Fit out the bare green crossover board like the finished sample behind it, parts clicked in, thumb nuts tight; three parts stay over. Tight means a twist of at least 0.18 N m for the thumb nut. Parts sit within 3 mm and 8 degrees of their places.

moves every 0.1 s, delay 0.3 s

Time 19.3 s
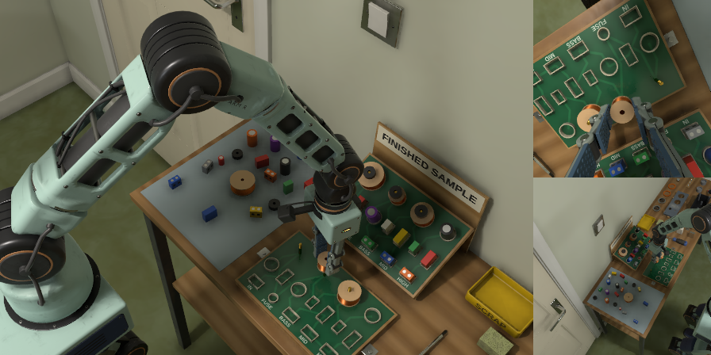C551 R523764415499600500455499589032e474625395

R500505500
R500505500
R500505500
R500506500
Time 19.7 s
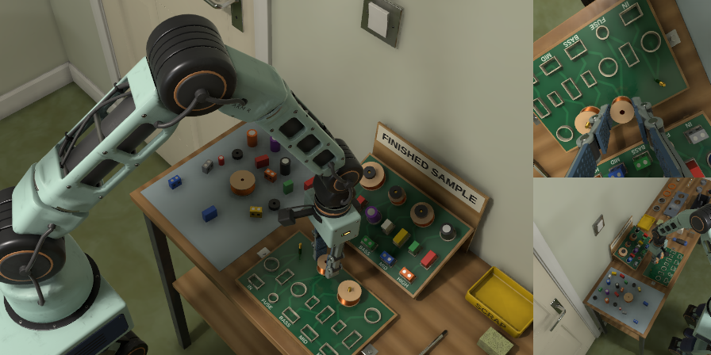C551 R523767415499600500455499589032e475626395

R500506500
R500505500
R500505500
R500505500
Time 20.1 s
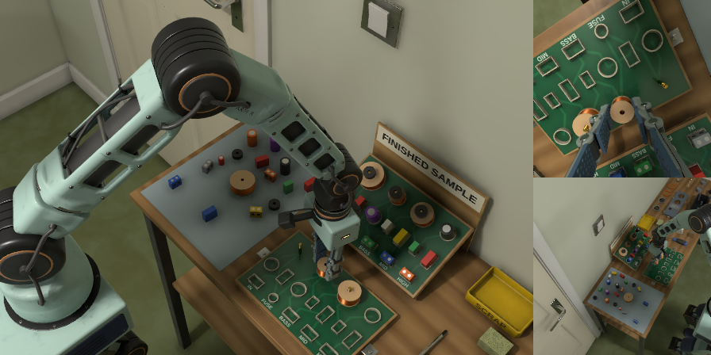C551 R523770415499600500455499589032e477628396

R500505500
R500505500
R500504500
hold
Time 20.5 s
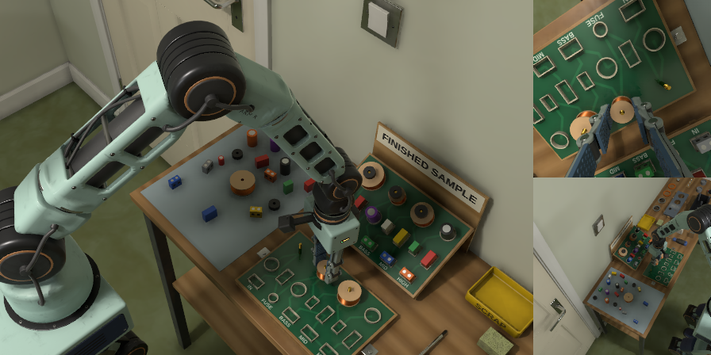C551 R523772415499600500455499589032e478629396

hold
R500500500
hold
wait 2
R500500500500500500510
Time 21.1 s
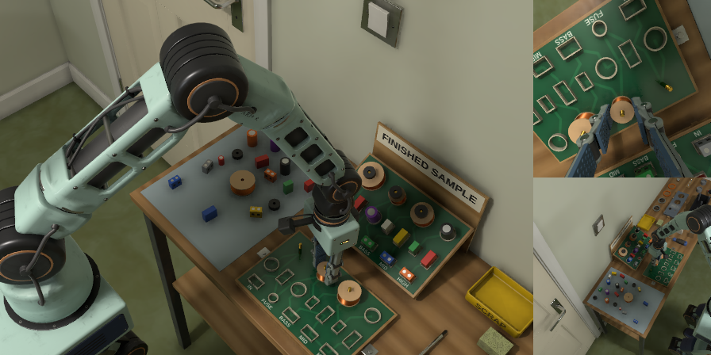C551 R523773415499600500455499589032e478630396

R500500500500500500506
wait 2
R500497500
R500488500
R499477502
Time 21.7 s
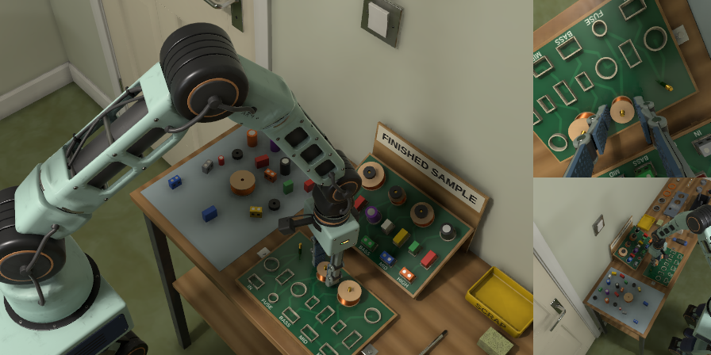C551 R524773415499600500455500589039e478630396

R498469506500497500500
R496470516500492500500
R492482533500484500500
R488494548500477501500
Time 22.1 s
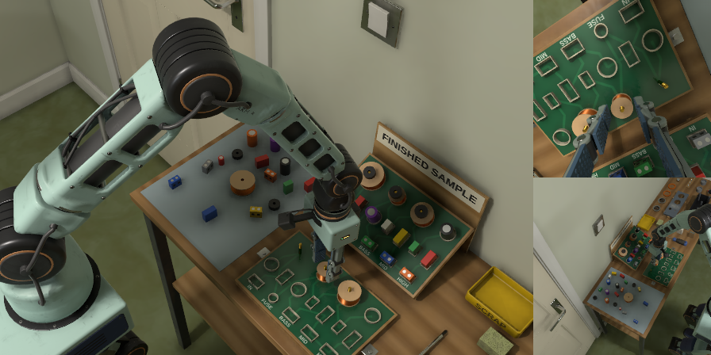C551 R523768416500600500455499589039e476627396

R486500556499473501500
R485500560500471500500
R484500562500470500500
R484500562500470500500
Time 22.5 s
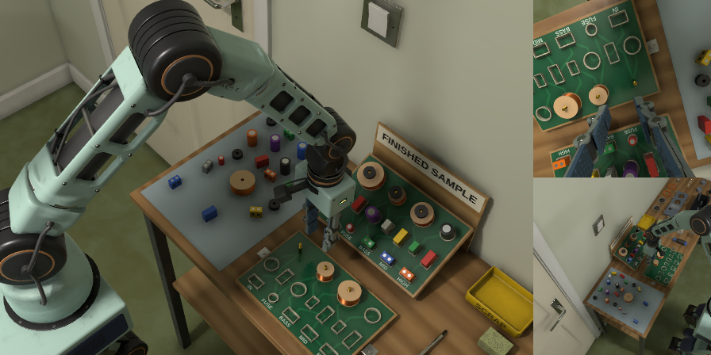C551 R520759429499600501436499577039e471623399

R485500563501470500500
R485500562501470500500
R484500562501470500500
R484500563501470500500
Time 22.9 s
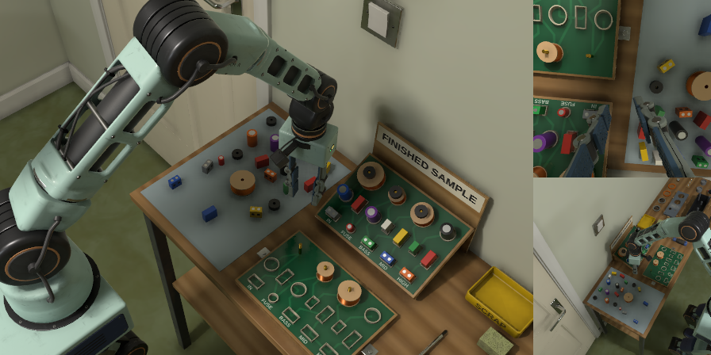C551 R514759456499600499409499541039e471628410

R485500562501470499500
R485501562501470499500
R485501562501470500500
R485503560501471500500
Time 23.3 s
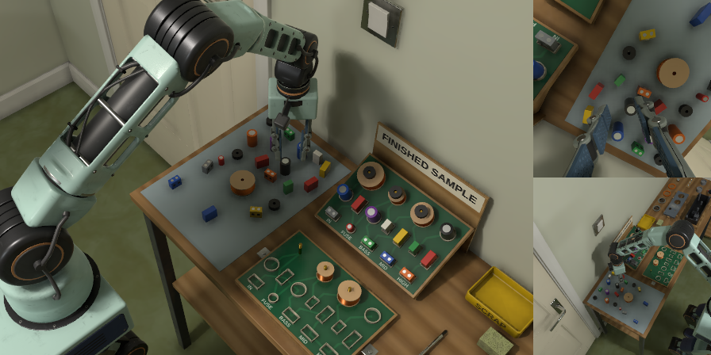C551 R508759483499600499400499497039e472637422

R486508556501473499500
R489514545501479499500
R493519529501486500500
R498517514501493500500
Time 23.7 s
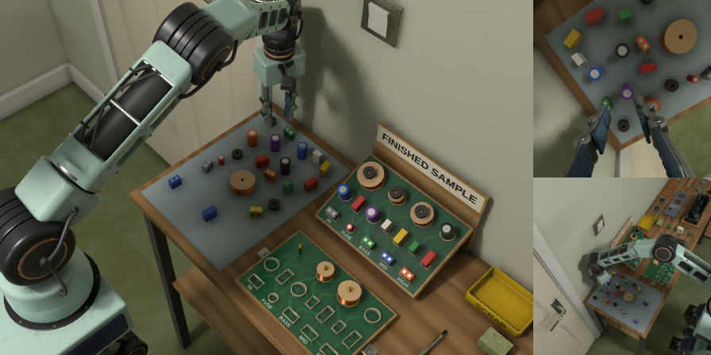C551 R502760510498600499412498453039e470653437

R500509505
R500502502501500499500
hold
hold
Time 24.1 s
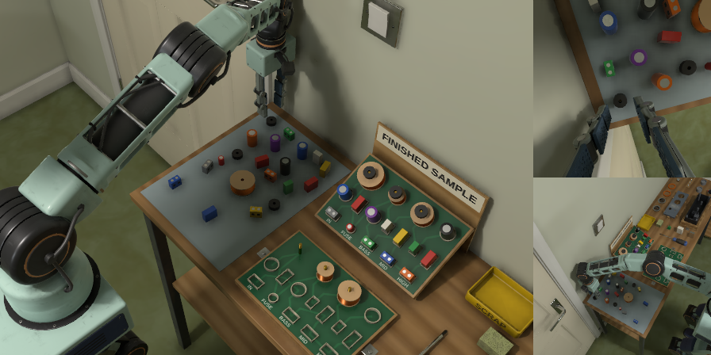C551 R498767523498600499425498434039e467669447

R501507500
R501514500
R500520500
R500521501
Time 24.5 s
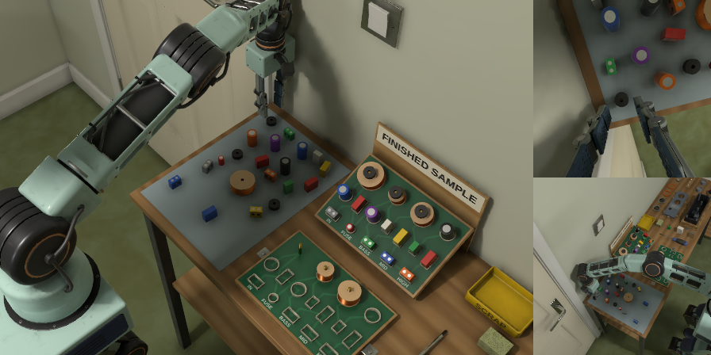C551 R498767524499600500425499434039e467669447

R500519500
R501512500500500500461
R500505500
R500501500
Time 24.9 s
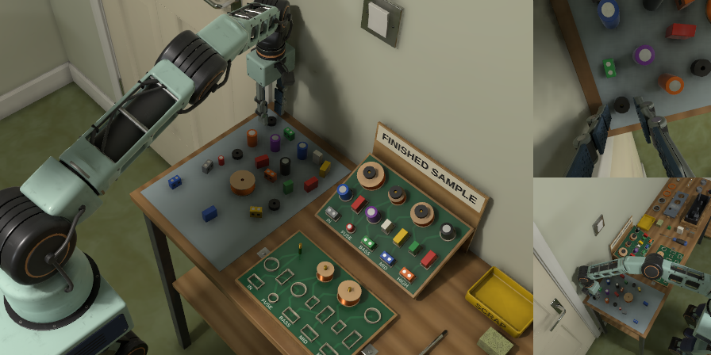C551 R498775524499600499425499434039e467674449

hold
hold
hold
R500498500
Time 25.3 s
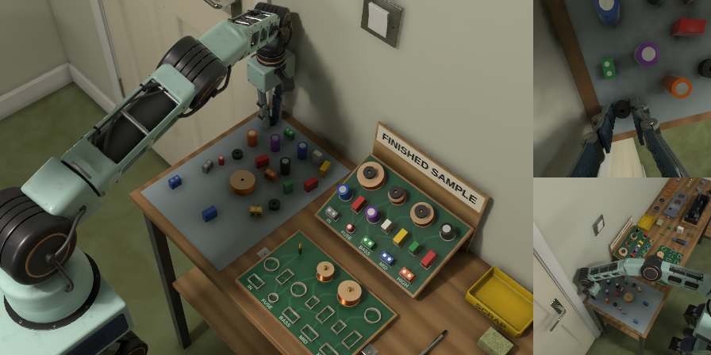C551 R498778524499600499425499434025e466676449

R500490499
R501479497500498500500
R504466486500494500500
R508459473500490500500
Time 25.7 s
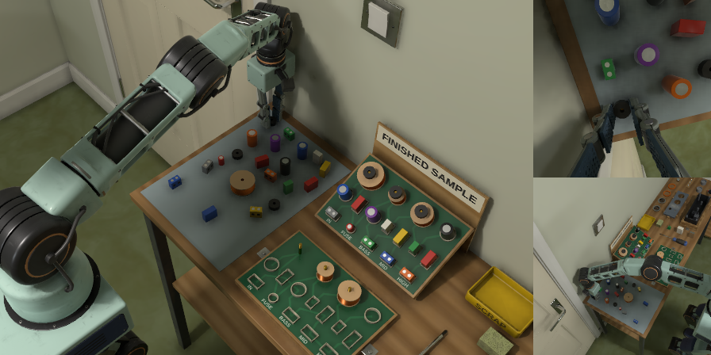C551 R499778524499600499425499434025e467676449

R513463459500486501500e519453462
R516474448500482501500
R519487442499480501500
R518496443499479501500
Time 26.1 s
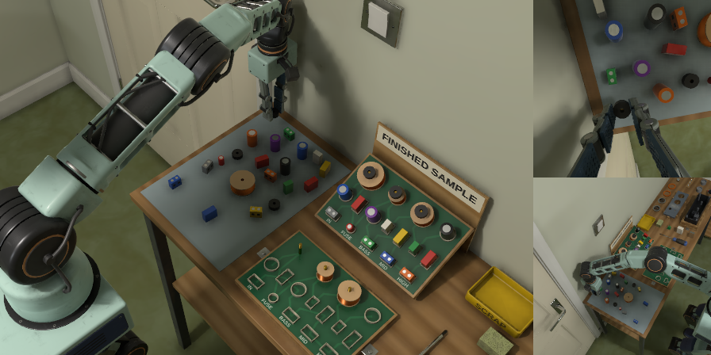C551 R500765518500600500431500428025e469661442

R518501442499479500500
R518501441499479500500
R518500442499479501500
R519500442499479501500
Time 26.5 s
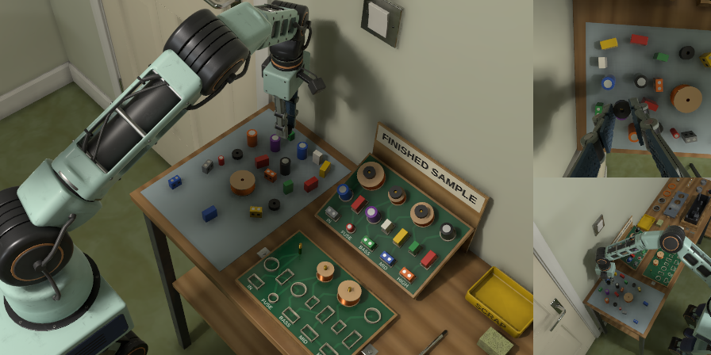C551 R507758494499600500455500411025e477645423

R519500442500479500500
R518499443500480500500
R518500441499479500500
R518500443499479501500e506497455
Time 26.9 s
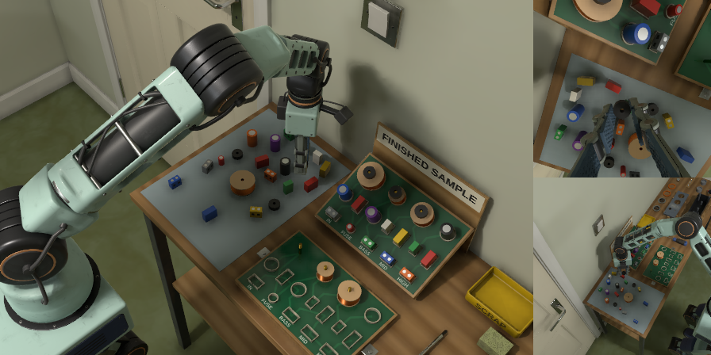C551 R515758468499600500486500401025e482638404

R518500443499480501500
R518501442500480500500
R518501443500479500500
R518501443499479500500
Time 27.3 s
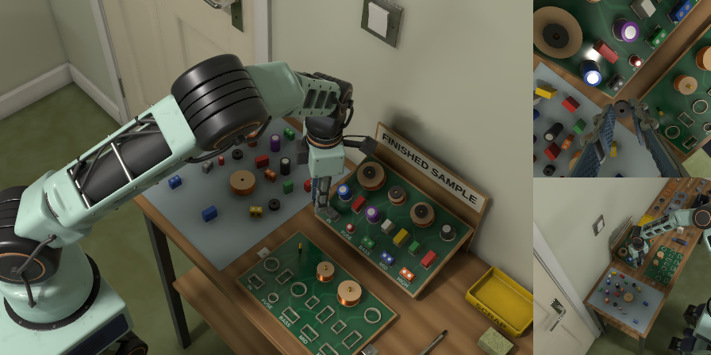C551 R523758443499600500517500402025e484634385

R516506448499481500500
R514512455500484500500
R510516470500489500500
R505516485499494500500e505514486
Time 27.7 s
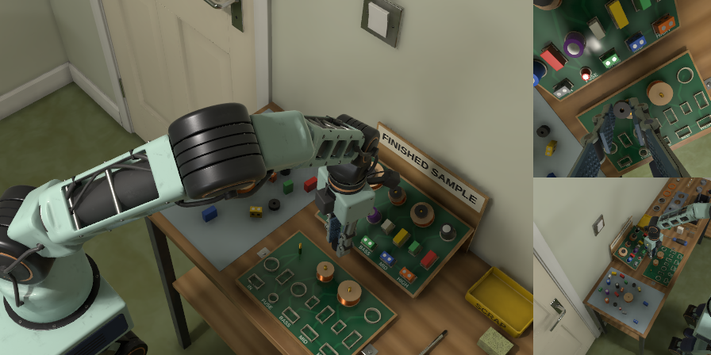C551 R530758418499600500547501412025e483634366

R502510494
hold
hold
R500500501
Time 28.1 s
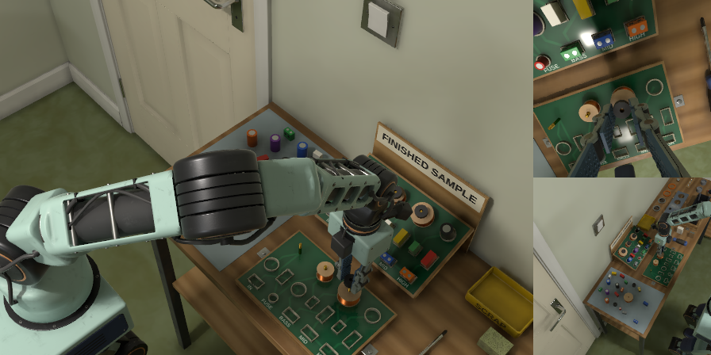C551 R534764404499600500562501421025e484640356

hold
R500500500501500500500
R500501500
R499503500
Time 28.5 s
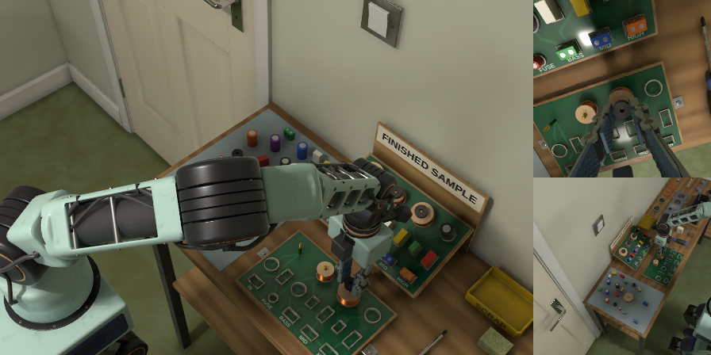C551 R534765404499600500562500421025e485640356

R499504500
R499505500
R500506500
R500506501
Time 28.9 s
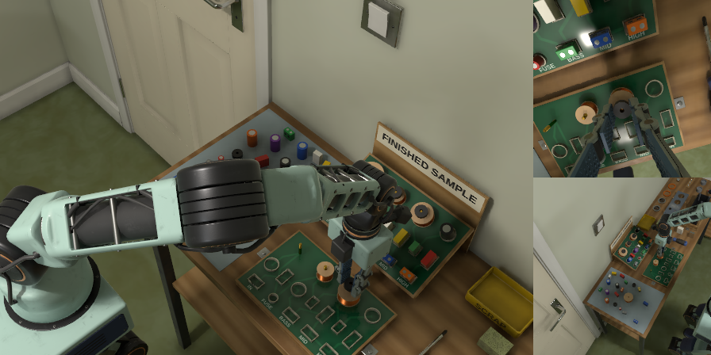C551 R534766404499600501562501421025e485641355

R500504501
R500500500
hold
hold
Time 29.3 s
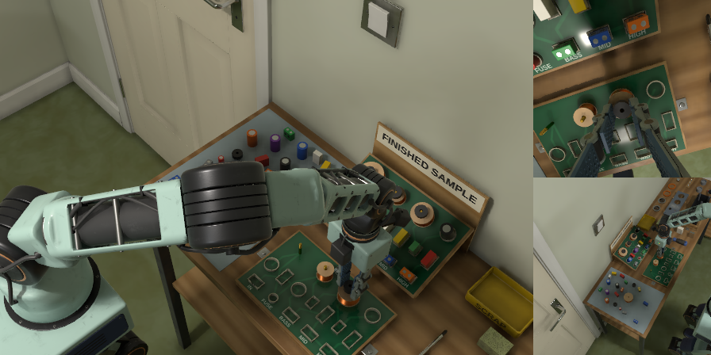C551 R534768404499600500562501421025e486642356

hold
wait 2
R500500500500515500500
R500500500500531500500
R500500501500544500500
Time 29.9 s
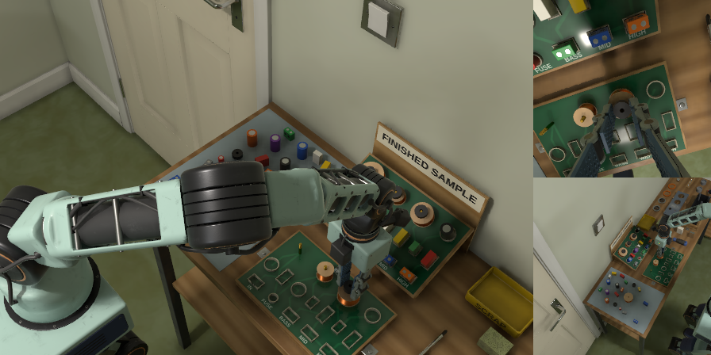C551 R534768404499600500562501421025e486642356

R500500500500552500500
R500500500500558500500
R500500500500559500500
R500500500500558500500
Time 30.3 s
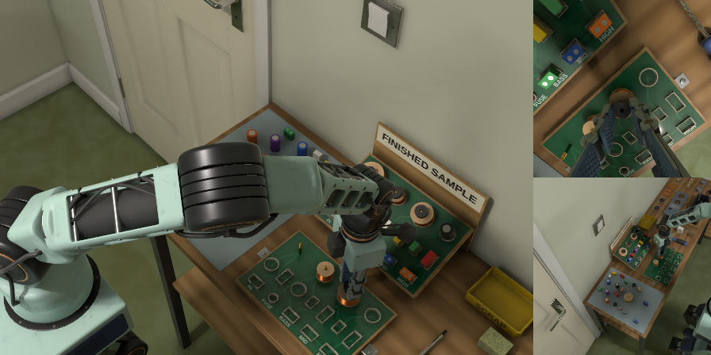C551 R534768404499600501516501401025e485639360

R500500500500557500500
R500500500500558500500
R500500500499558500500
R500500500499558500500
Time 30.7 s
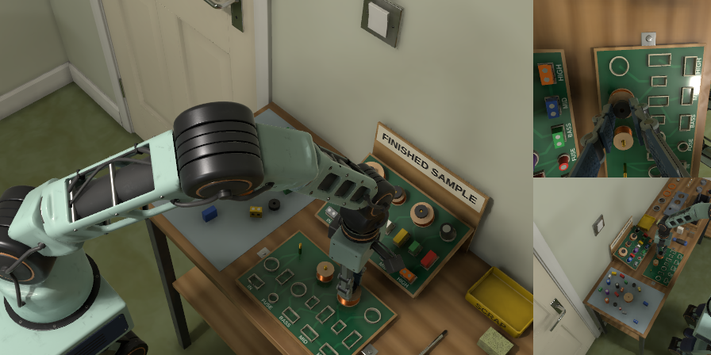C551 R534768404499600501433500426025e484635369

R500500500499558500500
R500500500499559500500
R500500500500559500500
R500500500500557500500
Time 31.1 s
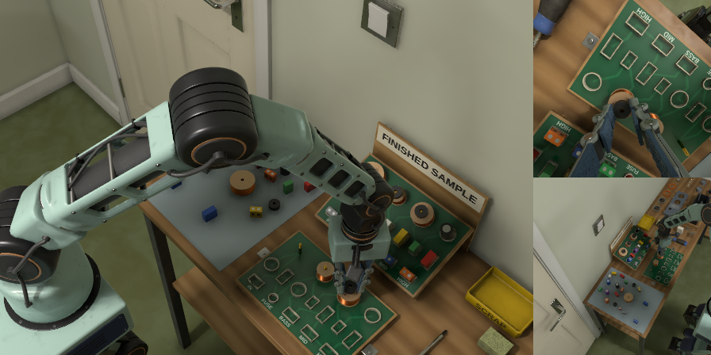C551 R534768404500600500400500504025e482632378

R500500500499557500500
R500499500500558500500
R500499500500558500500
R500500500500557500500
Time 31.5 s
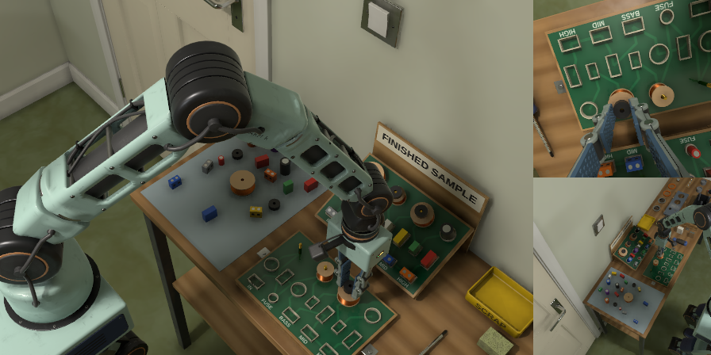C551 R534768404500600500440500580025e480630388

R500500500500559500500
R500500500500558500500
R500500500500558500500
R499500500500557500500e496503516
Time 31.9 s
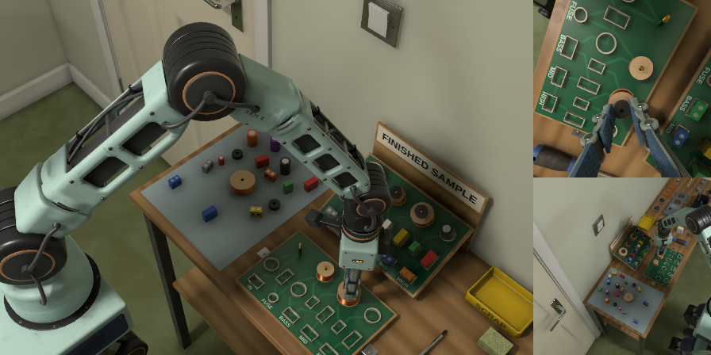C551 R534768403499600500524500597025e478630397

R499500501500559500500
R500500501500558500500
R500500501500558500500
R500500501500558500500
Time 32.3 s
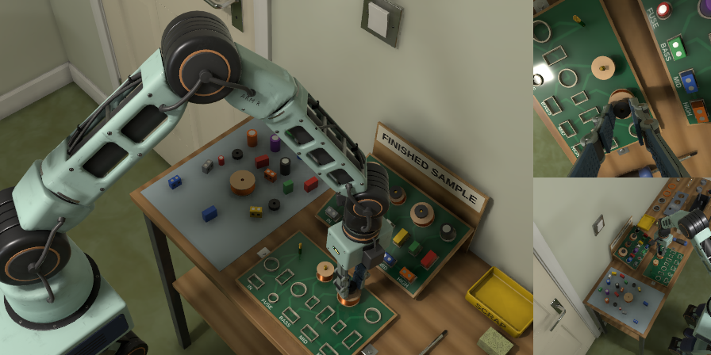C551 R534768403499600500591501542025e477632406

R500500501500556500500
R500500501500549500500
R500500501500537500510
R500500501500521500508
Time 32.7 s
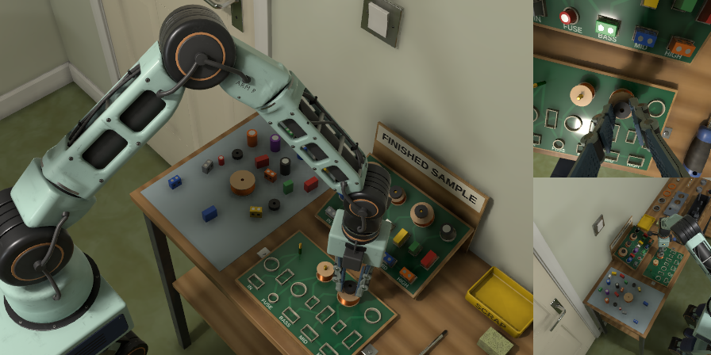C551 R534768403499600500590501457025e475635414

R500500501500507500500
hold
hold
hold
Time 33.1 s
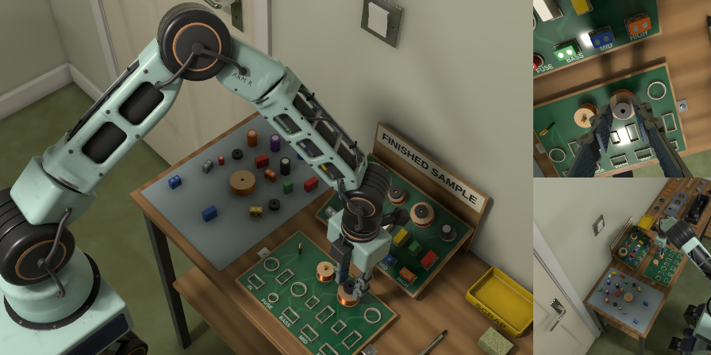C551 R534768404500600500562501421033e473637420

R500500500500485500500
R500500500500469500500
R500500499500456500500
R500499500500446500500
R501499500500443500500
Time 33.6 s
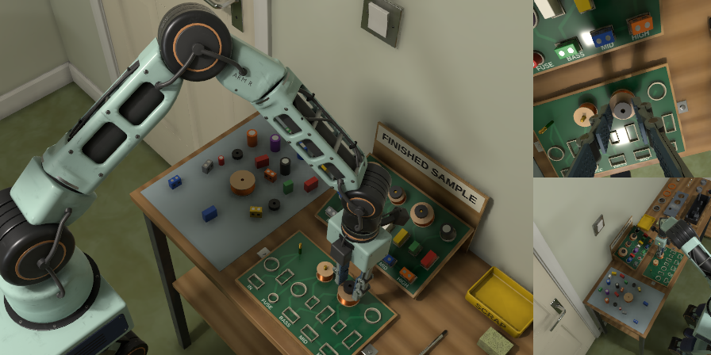C551 R534768404499600500568501427033e473637419

R501500499500442500500
R500500499500442500500
R500500500500441500500
R500499500500442500500
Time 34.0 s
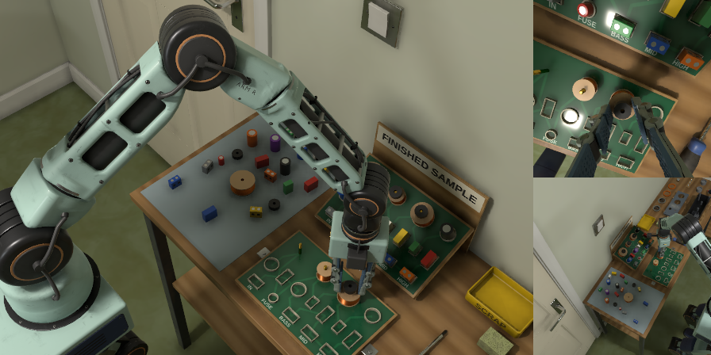C551 R534768403499600500600501494033e475634412

R500500500500442500500
R500500500500443500500
R500500500501442500500
R500500500500442500500
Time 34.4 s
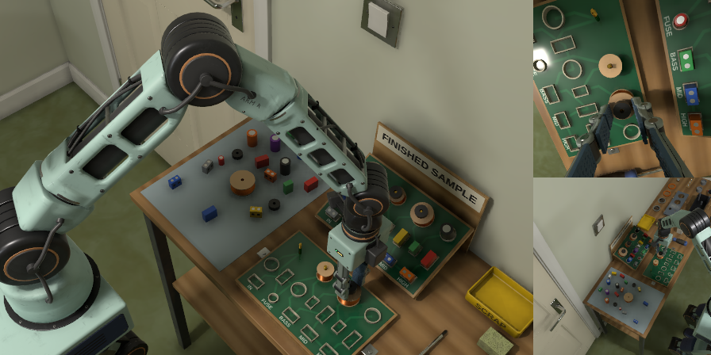C551 R534768403499600500567501574033e477631403

R500500500500442500500
R500500500500441501500
R500500499500442500500
R500500500500441500500
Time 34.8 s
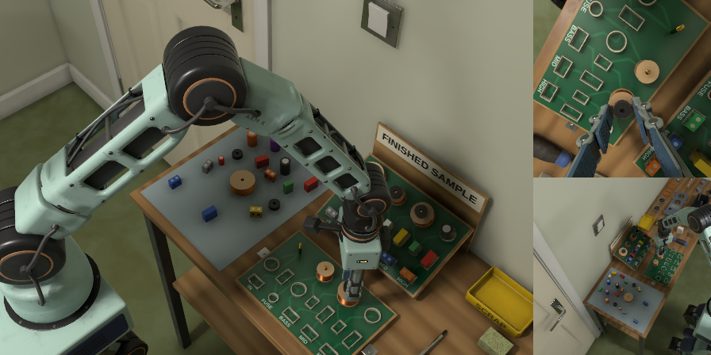C551 R534768403500600500486500599033e479630394

R500499501500442500500
R500500500500442500500
R499501499500442500500
R499501500500442500500
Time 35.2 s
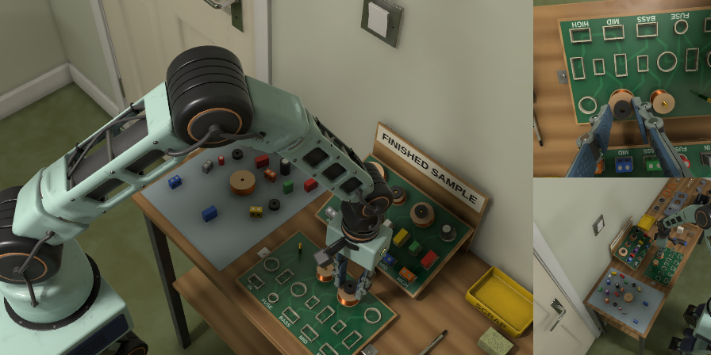C551 R534768403500600500414500551033e481631385

R500500500500442500500
R500500500500443500500
R500500500500441500500
R500500500500442500500e505511476
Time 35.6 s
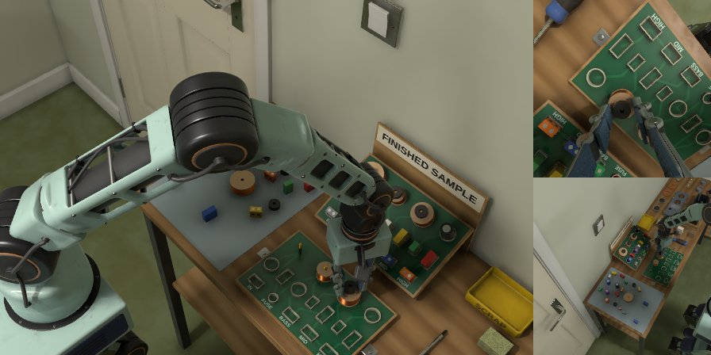C551 R534768404500600500406500466033e482632376

R500500500500442500500
R500500500500442500500
R500500500500444500500
R500500500500452500500
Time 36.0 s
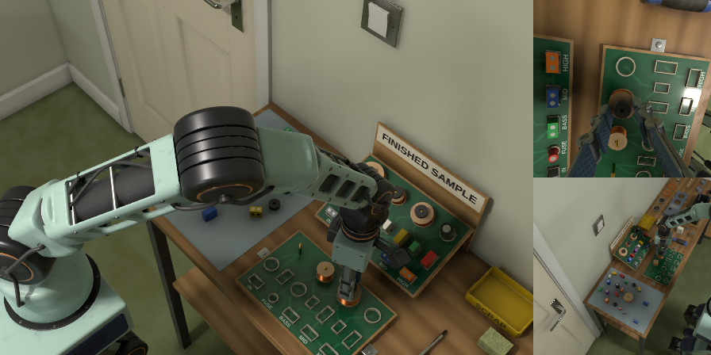C551 R534768404500600500466500406033e484636366

R500501500500463500467
R500500501500480500500
R500500500500494500500
hold
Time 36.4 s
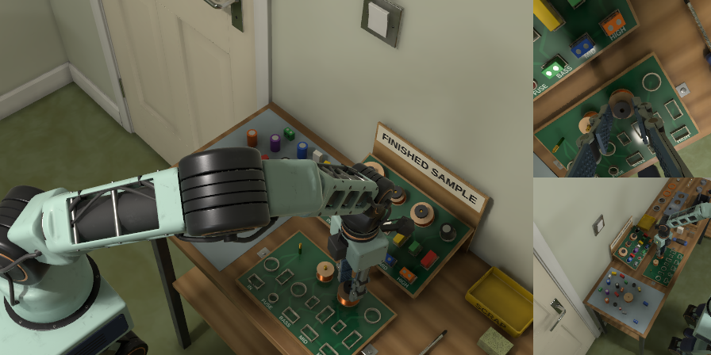C551 R534767404500600500547500411033e485640358

hold
hold
hold
hold
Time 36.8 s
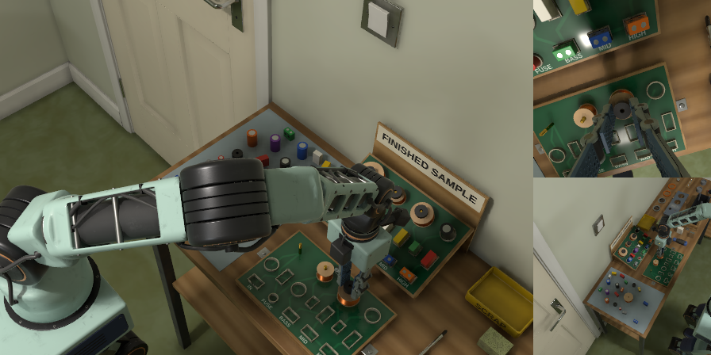C551 R534768404500600500562500421025e485642356

R499500500500515500500
R499500500500531500500
R499500500500544501500
R499500500500553501500
R499500500500558500500
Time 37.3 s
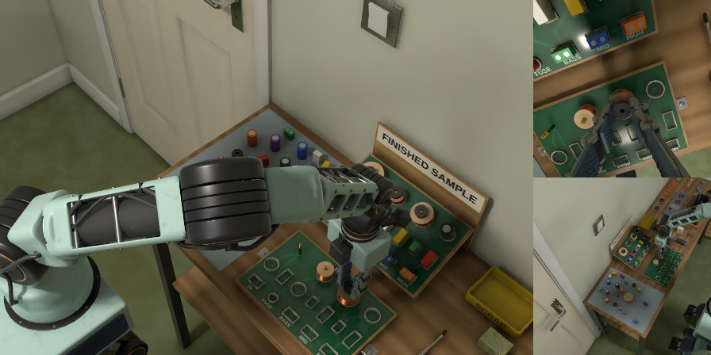C551 R534768404500600500554500416024e485641357

R499500500500559500500
R500500500500558500500
R500500500500557500500
R500500500500559500500
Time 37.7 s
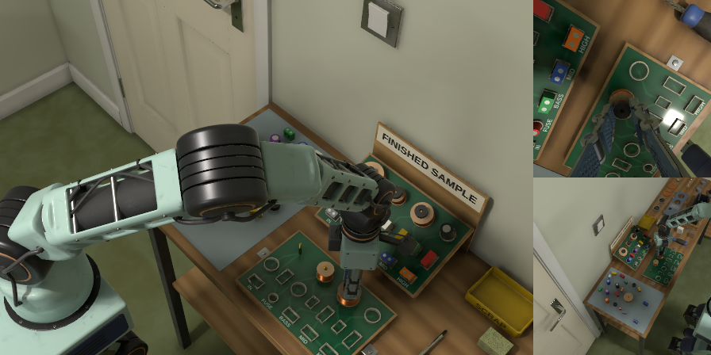C551 R534768404500600500482500402024e484636365

R500500501500558500500
R500500501500558500500
R500500501500559500500e496496518
R500500501500558500500
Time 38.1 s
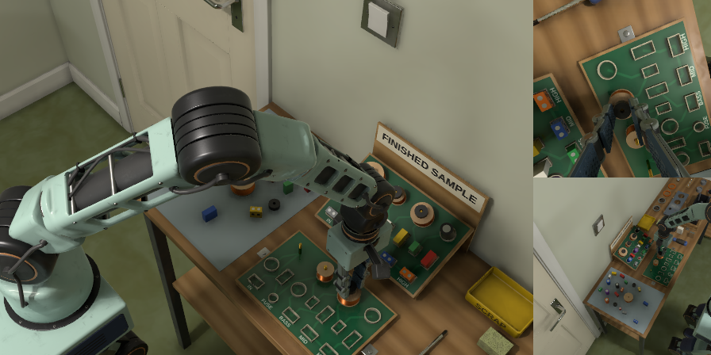C551 R534768403500600500412500452024e483633374

R500500501500557500500
R500500501500558500500
R500500501500559500500
R500500501500559500500
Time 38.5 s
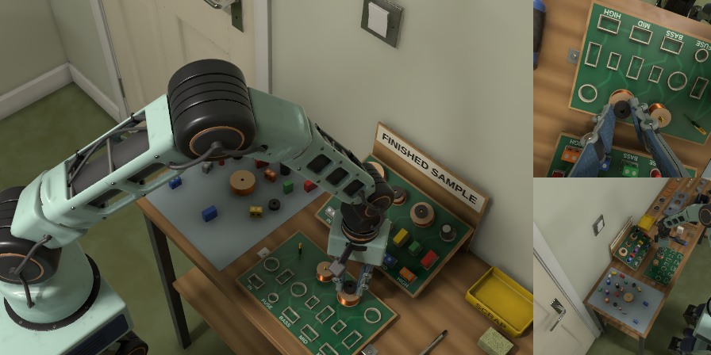C551 R534768403499600500407499537024e481631382

R501500500500558500500
R501500500500557500500
R501500500500557500500
R501500500500558500500
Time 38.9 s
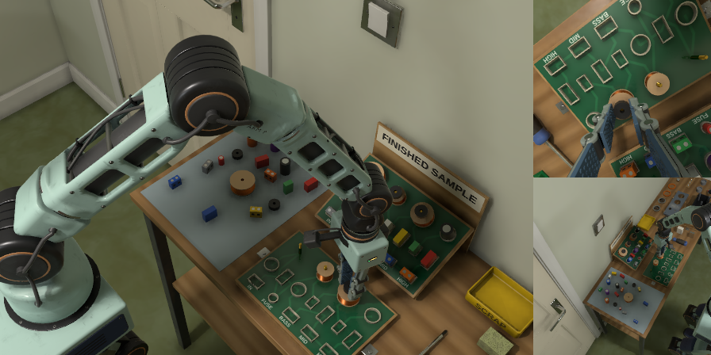C551 R534768403499600500471500596024e479630392

R501500500500558500500
R500500500500558500500
R500500500500558500500
R500500500499558500500
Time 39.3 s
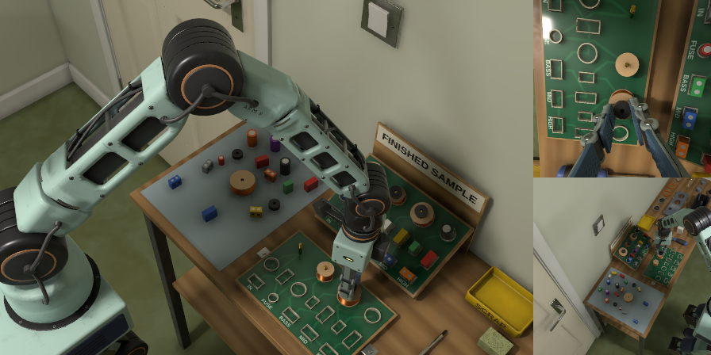C551 R534768403499600500555501583024e478631401

R500500500499557500500
R500500500499559500500
R500500500499556500500
R500500500499548500500
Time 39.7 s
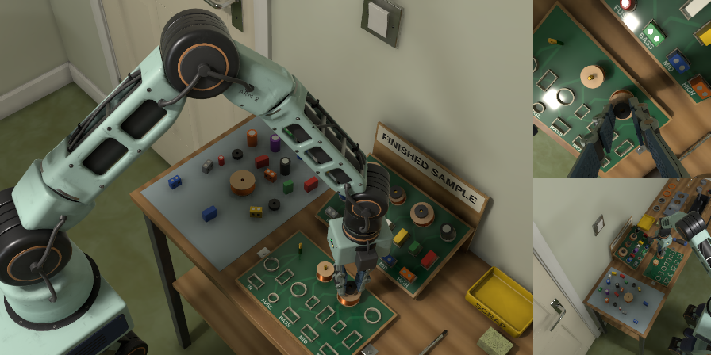C551 R534768403499600501599501511024e476633410

R500500500500537500510
R500500500500521500508
hold
R499500500499501500500
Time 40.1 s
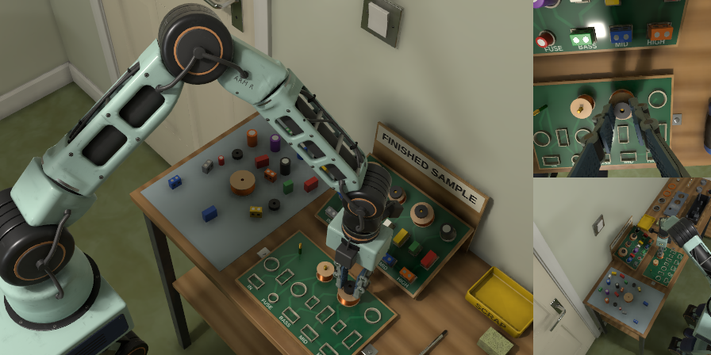C551 R534768403499600500575501434024e474637419

hold
hold
hold
R500501500500485500500
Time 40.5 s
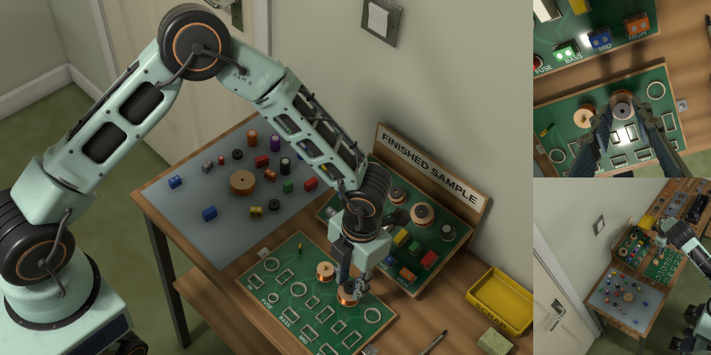C551 R534768403500600500561500421033e473637421

R500501500500469500500
R500500500500456500500
R500499500500446500500
R500499499500442500500
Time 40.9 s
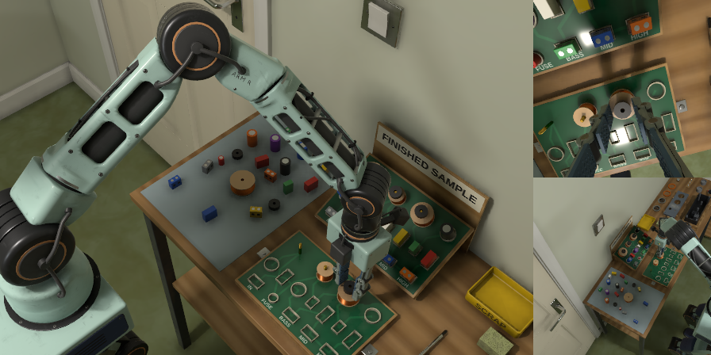C551 R534768403500600500568500427033e473637420

R500500499500442501500
R501500500500442501500
R501500500500441500500
R500499500501441500500
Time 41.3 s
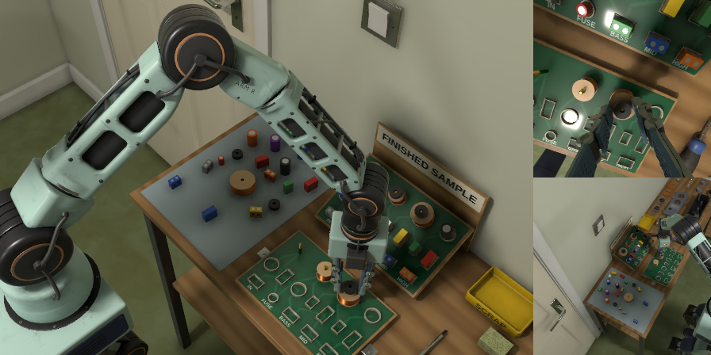C551 R534768403500600500600500494033e475634412

R500499500501443500500
R500500500500441500500
R500500500500443500500
R500500500500443500500
